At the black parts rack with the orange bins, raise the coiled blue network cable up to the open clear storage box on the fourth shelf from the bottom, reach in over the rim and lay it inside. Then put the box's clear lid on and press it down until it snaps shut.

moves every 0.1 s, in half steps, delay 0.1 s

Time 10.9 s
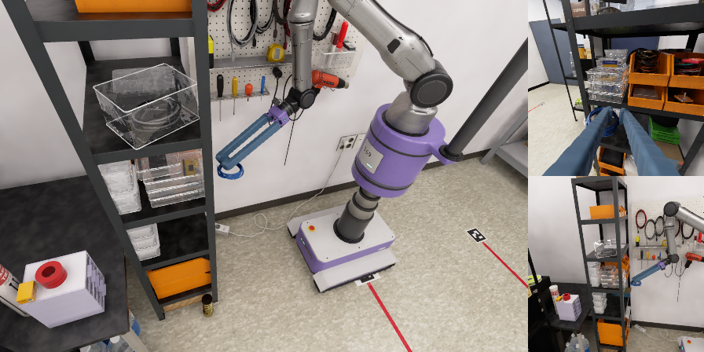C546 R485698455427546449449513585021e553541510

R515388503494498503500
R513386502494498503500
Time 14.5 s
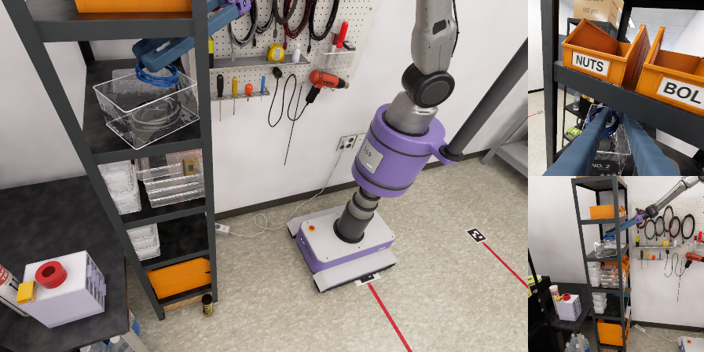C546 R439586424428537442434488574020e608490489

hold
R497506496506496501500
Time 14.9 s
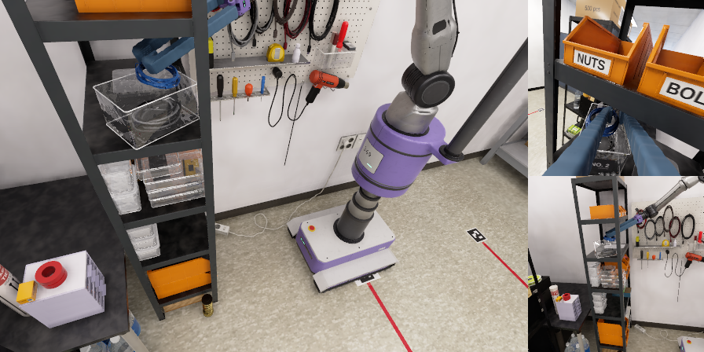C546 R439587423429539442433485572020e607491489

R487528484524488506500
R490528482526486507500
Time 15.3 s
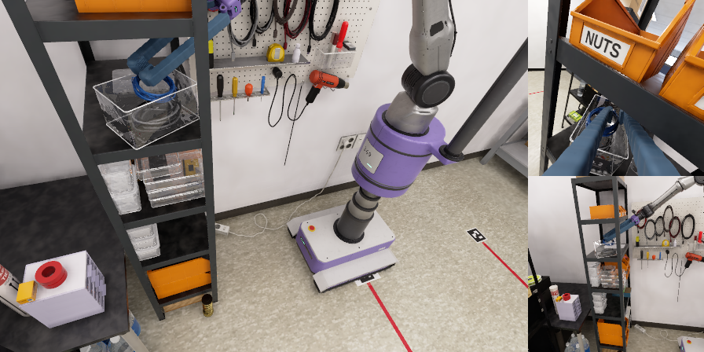C546 R436594419433547443427470561020e602493487

R495518485520492506500
R500516490511494504500
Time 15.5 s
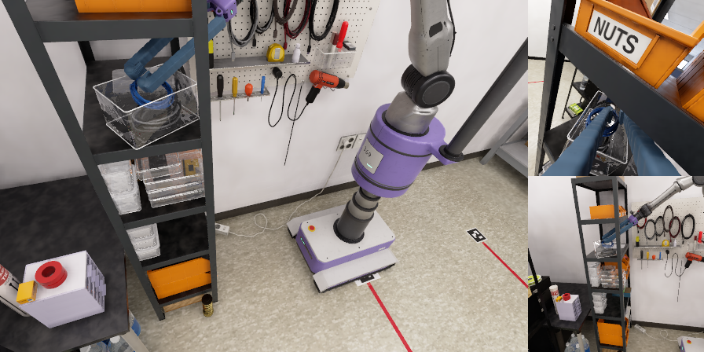C546 R434598417434550444425463555020e600495486

R500514492507496503500
R499516496
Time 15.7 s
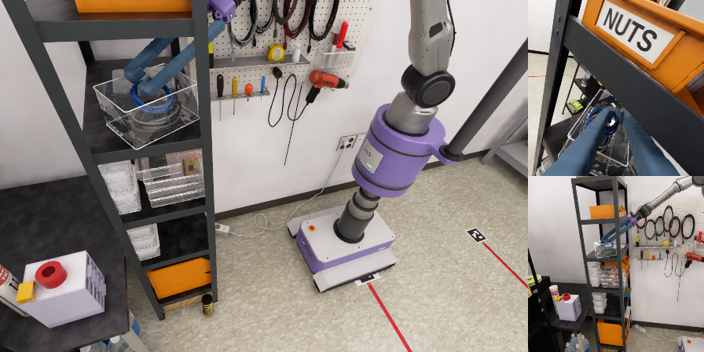C546 R434600416434551445425460552020e599495485

R500516500
R502508500
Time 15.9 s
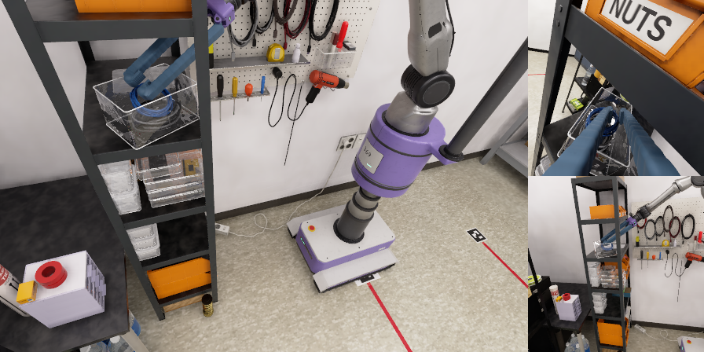C546 R434602415434551445425459552020e598496484

R502500502
hold
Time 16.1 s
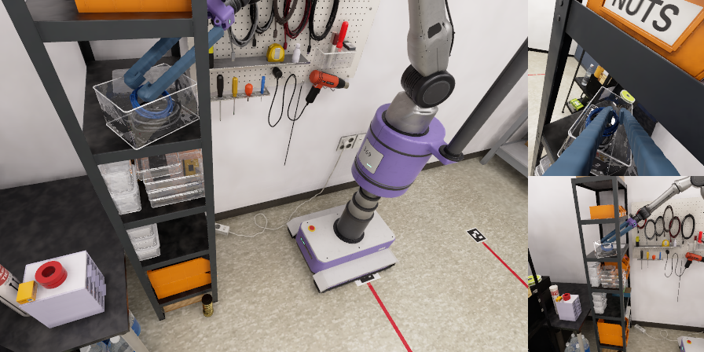C546 R434603416434551445425460552020e598496484

hold
R502498502500500500513
hold
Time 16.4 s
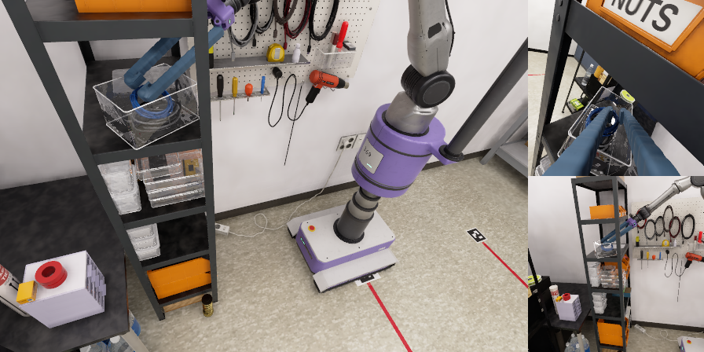C546 R434603416434551445425460552020e598497484

hold
R502496500
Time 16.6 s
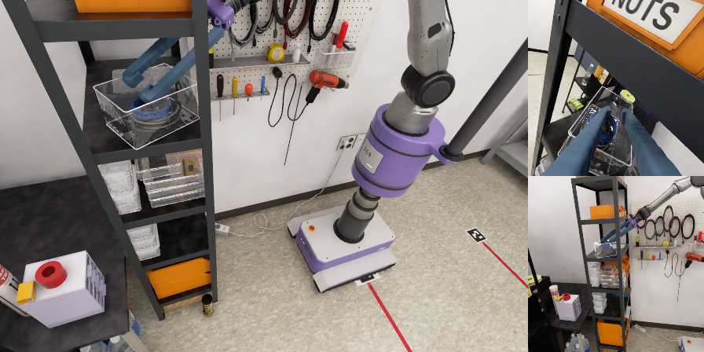C546 R434603416434551445425460552033e597497484

R506486501498502500500
R515468505492504500500
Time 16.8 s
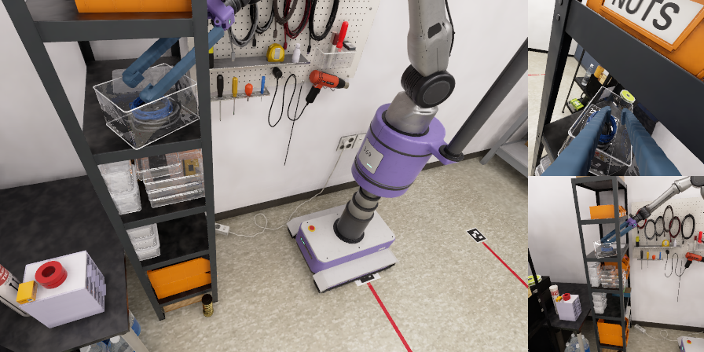C546 R434603416434551445425460552033e597497484

R525454511485506499500
R524452520483508497500
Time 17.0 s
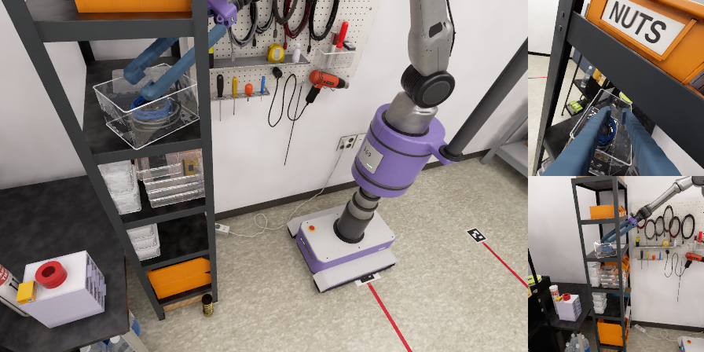C546 R436599416433549444426462555033e600495485

R521458526481510496500
R519462533478512494500
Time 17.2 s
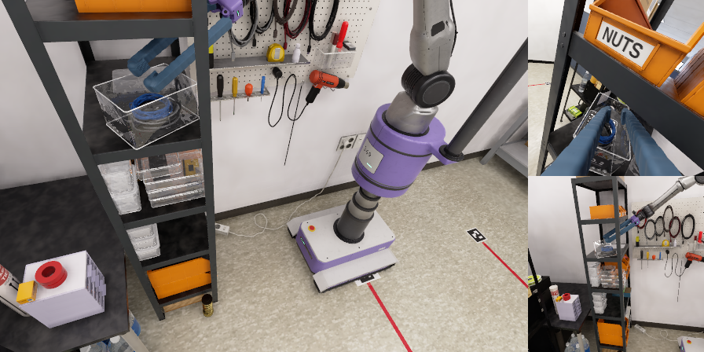C546 R438594419432546443427467560033e603493486

R517468535478512494500
R514474530483510495500
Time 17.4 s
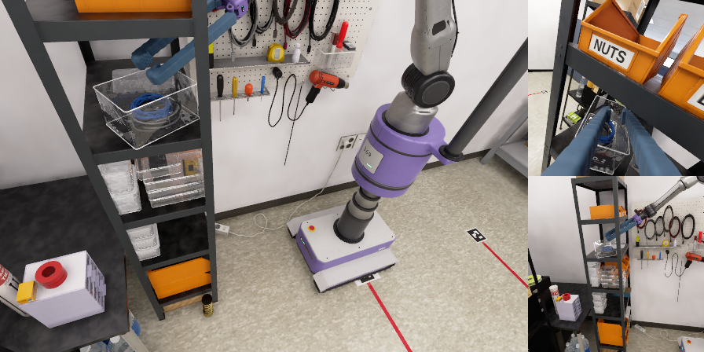C546 R440591422430543443430473566033e606491488

R507484517491506496500
hold
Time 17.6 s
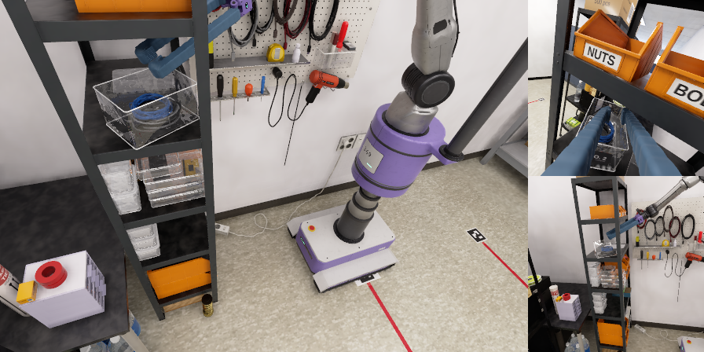C546 R441589425429541443432479570033e609490489

hold
hold
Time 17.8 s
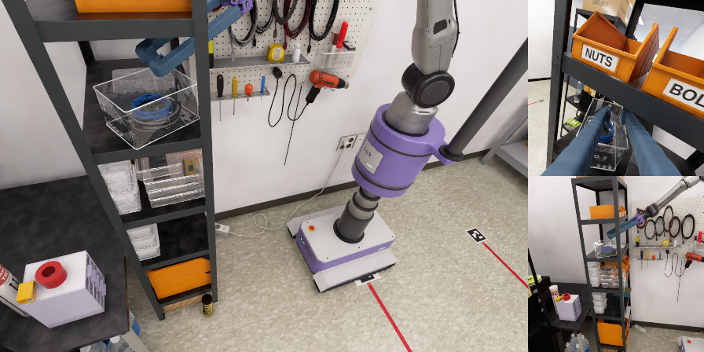C546 R441588425429541443432479570033e609490490

hold
R502496502
hold
R502494502
hold
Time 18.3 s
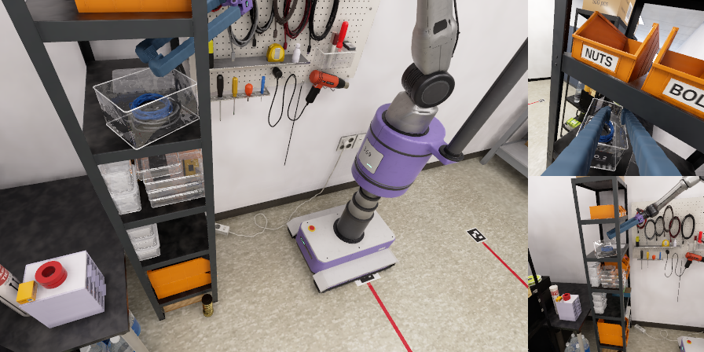C546 R441588425429541443432479570033e609490490

hold
hold
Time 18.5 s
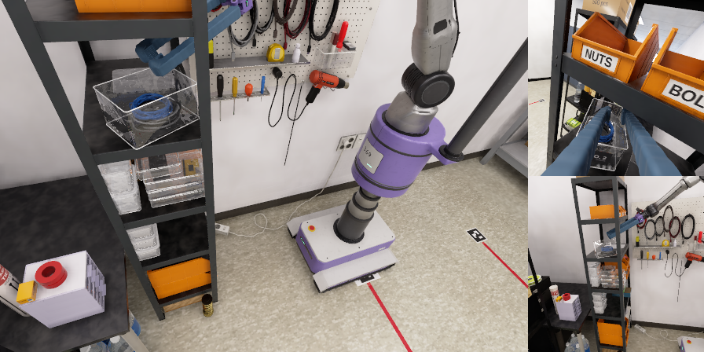C546 R441588426429541443432479570033e609490490

R489498527496508499540
R476500554493516495540
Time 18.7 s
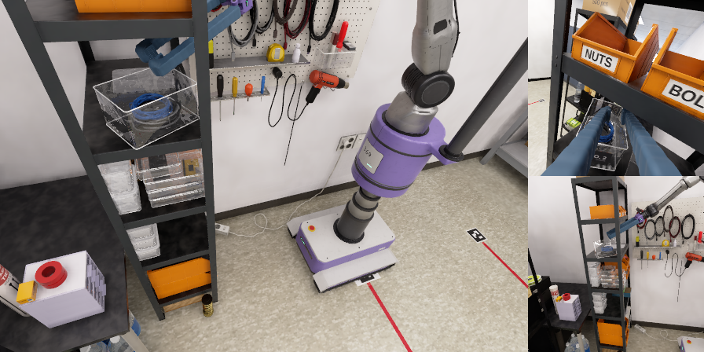C546 R441588426429541443432480571033e609490490

R466500578491522494540
R459500592491526494540
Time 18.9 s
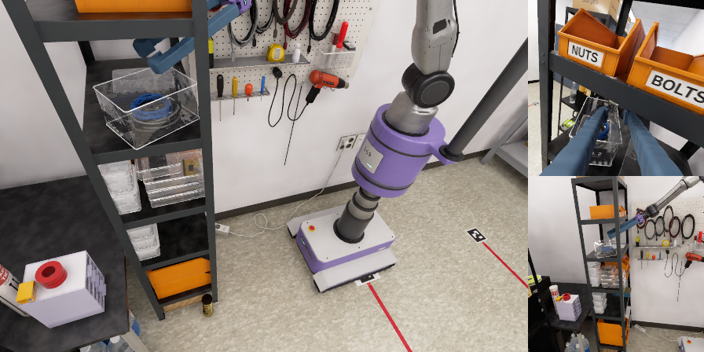C546 R437588433426541447437483576063e609490491

R455502601490528492540
R453502603490530492540
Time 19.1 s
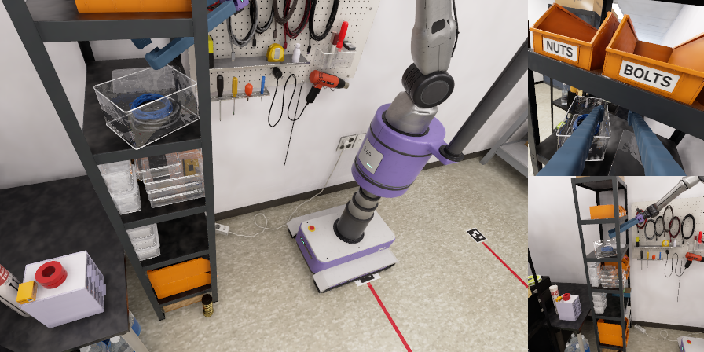C546 R433589444422541453444488582089e608490492

R453504603490532492540
R458512596490532492540
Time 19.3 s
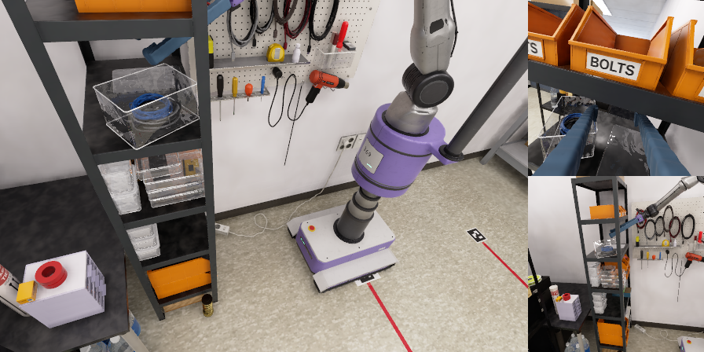C546 R427590455419542459452494588124e607491494

R468540574493524493539
R478570545497514496500
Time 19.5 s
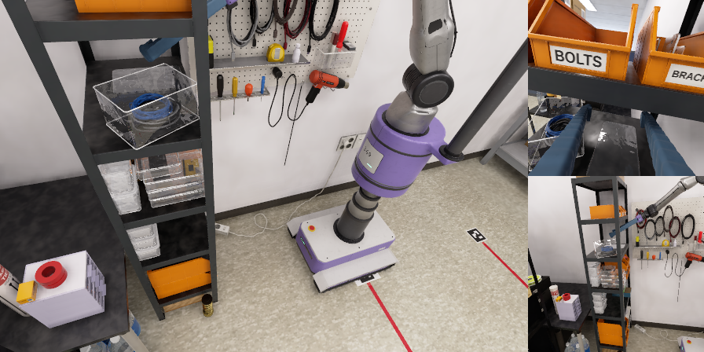C546 R423592464417543466461499592165e605492496

R489588516500508500500
R498588498
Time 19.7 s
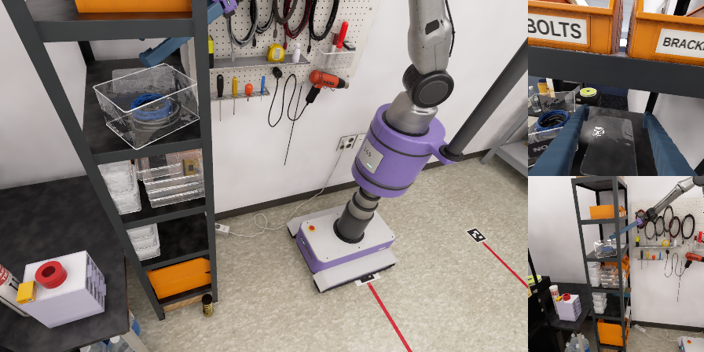C546 R421601468416544468464500593174e601494497

R505572493
R503552495
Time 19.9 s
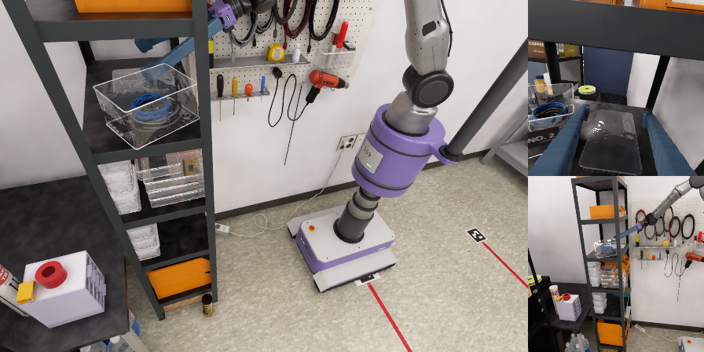C546 R420611467416544469465500594174e596497496

R502524498
R504506497
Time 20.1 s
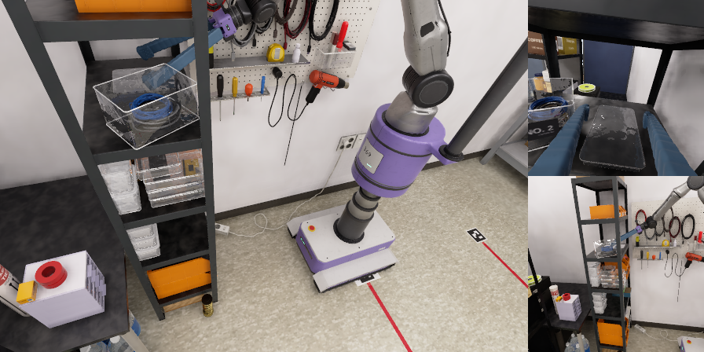C546 R420616467415544469466500594173e593499496

hold
hold
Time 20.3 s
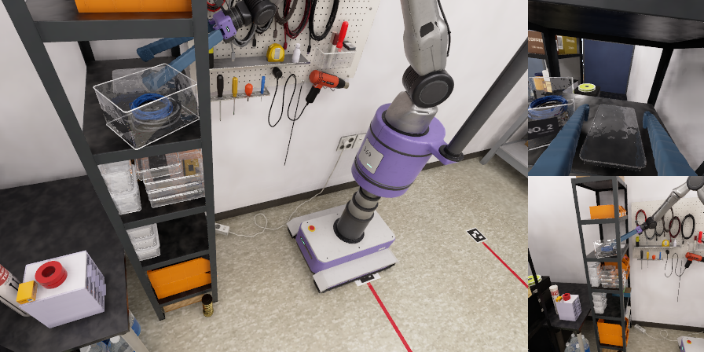C546 R421616467415544469466500594173e592500496

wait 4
R502496500
hold
